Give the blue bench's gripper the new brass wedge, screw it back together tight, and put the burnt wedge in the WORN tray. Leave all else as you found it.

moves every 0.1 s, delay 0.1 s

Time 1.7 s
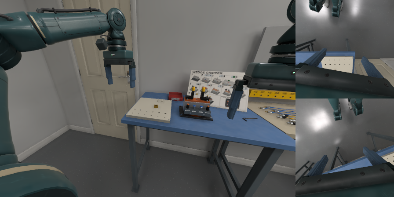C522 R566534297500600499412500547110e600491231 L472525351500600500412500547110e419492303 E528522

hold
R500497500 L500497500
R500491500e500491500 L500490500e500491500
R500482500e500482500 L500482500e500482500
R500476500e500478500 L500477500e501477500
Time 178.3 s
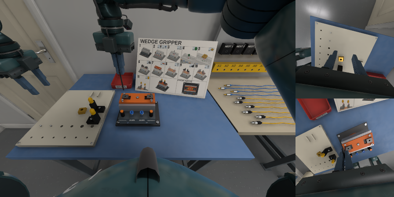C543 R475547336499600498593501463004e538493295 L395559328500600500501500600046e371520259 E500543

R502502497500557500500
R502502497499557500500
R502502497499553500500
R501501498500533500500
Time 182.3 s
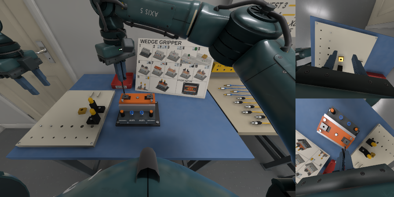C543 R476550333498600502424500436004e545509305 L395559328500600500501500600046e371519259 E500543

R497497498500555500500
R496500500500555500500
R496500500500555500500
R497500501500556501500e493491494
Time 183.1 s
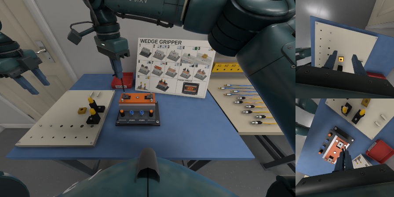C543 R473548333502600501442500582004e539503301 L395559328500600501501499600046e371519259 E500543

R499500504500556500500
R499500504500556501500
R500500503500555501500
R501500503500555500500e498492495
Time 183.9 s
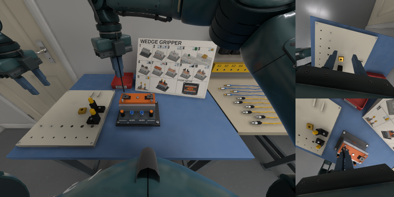C543 R473549336500600498587501549004e537498298 L395559328500600500501500600046e371519259 E500543

R503500500500555500500
R504499500500555500500e502488492
R503500499500555500500
R503500498500555501500
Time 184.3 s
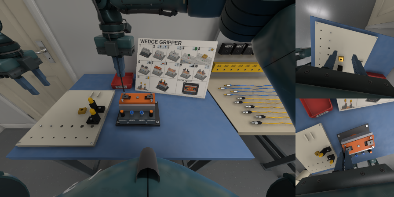C543 R475549336499600498595501469004e538493295 L395559328500600500501500600046e371519259 E500543

R503500498500556501500
R503499498499556500500
R501500497499551500500
R500500498500532500500
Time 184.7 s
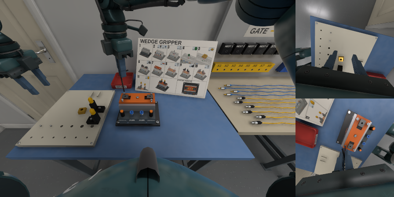C543 R476548335498600499541500409004e539489292 L395559328500600501501500600046e371519259 E500543

hold
R500500500500502500500
hold
hold
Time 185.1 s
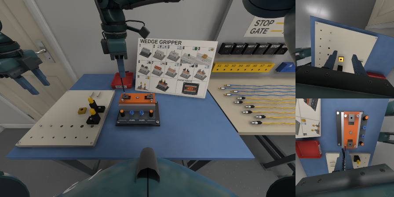C543 R476549335498600500523501403004e538488291 L395559328500600501501500600046e371519259 E500543

R500503500
R500507501
R501509501500498500500
R500508500500492500500
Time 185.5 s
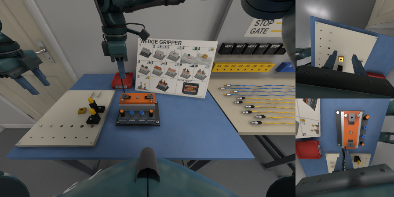C543 R476550335497600500524501403004e539489292 L395559328500600501501499600046e371519259 E500543

R499506501500472500500e501506505
R498505502499452499500e500511509
R498505503499442499500
R497505502500440499500
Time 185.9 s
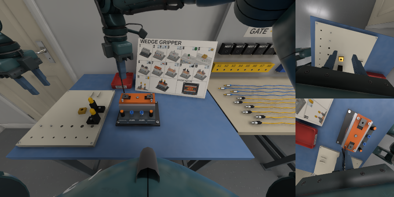C543 R476551336498600499575501434004e539492295 L395559329500600501501499600046e371520259 E500543

R497505501500440500500
R497505501500440499500
R497505500500439499500
R497505499500439499500
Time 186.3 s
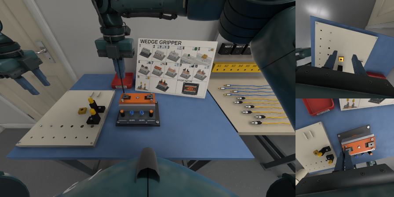C543 R474551336500600498599501517004e538498299 L395559328500600501501499600046e371520259 E500543

R497505498500440499500
R498505498500440499500e497508504
R499505497500440499500e499506503
R499505497500440499500e501507504
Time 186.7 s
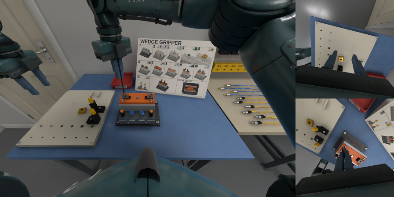C543 R473550335501600499549500587004e538501300 L395559328500600501501499600046e371519259 E500543

R500505497500439499500e502507505
R501505497500439499500
R502505497500440499500
R503505497500440499500
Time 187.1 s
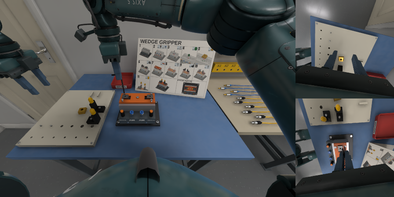C543 R473550334502600501462500593004e539503302 L395559329500600501501499600046e371519259 E500543

R503505498500440499500
R504505499500440499500
R504505500500440499500
R504503500500440499500
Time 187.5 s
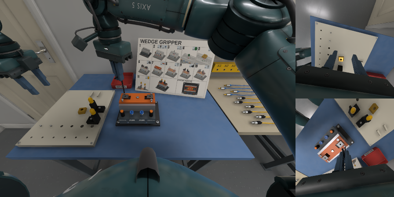C543 R474551333501600502404500528004e543507304 L395559328500600501501499600046e371519259 E500543

R504501500500440499500e506505503
R504501501500440499500e506505503
R504501502500440499500e506508504
R503500502500448499500e504507503
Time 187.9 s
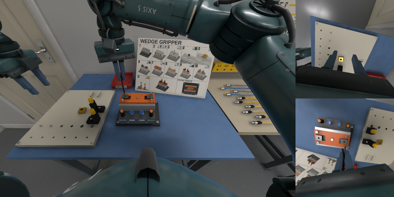C543 R475551333499600502418500443004e545510306 L395559329500600501501499600046e371519259 E500543

R501495501500488500500
R499490499500532500500
R498490498500552500500
R497497498500555500500
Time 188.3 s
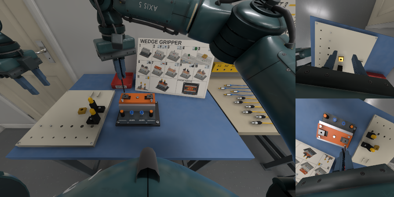C543 R475548333499600503407500463004e544508305 L395559328500600501501499600046e371519259 E500543

R496500500500555500500
R496500501500555500500
R497500501500555500500e493491494
R497500501500555501500
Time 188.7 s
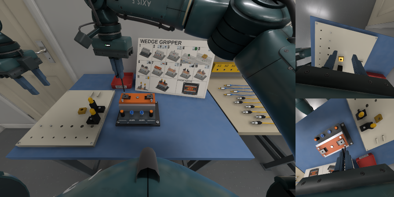C543 R474548333502600502410501544004e541504303 L395559328500600500501500600046e371519259 E500543

R498500502500556501500
R498500503500556501500
R498500503500555500500
R499499503500555500500
